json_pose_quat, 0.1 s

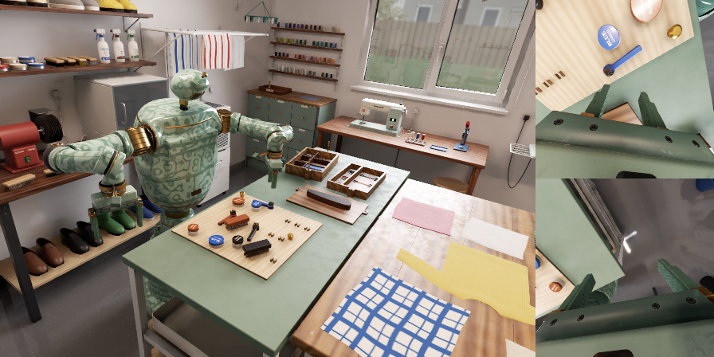R 432 -527 174, 1 0 -100, -21 -98 0, 110. L 479 152 114, 0 1 -100, -78 62 1, 51. Base. Camera 1270 -939 757, -54 73 -42, 78 62 7
{"right": {"position": [0.432, -0.527, 0.174], "rotation": [0.001, -0.995, 0.103, -0.004], "gripper": 0.110}, "left": {"position": [0.479, 0.152, 0.114], "rotation": [0.000, 0.435, -0.900, -0.004], "gripper": 0.051}, "base": [0.000, 0.000, 0.000]}

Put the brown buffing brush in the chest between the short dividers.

{"right": {"rotation": [0.002, -0.995, 0.103, -0.004]}, "left": {"position": [0.485, 0.089, 0.106], "rotation": [-0.002, 0.478, -0.878, 0.002]}}
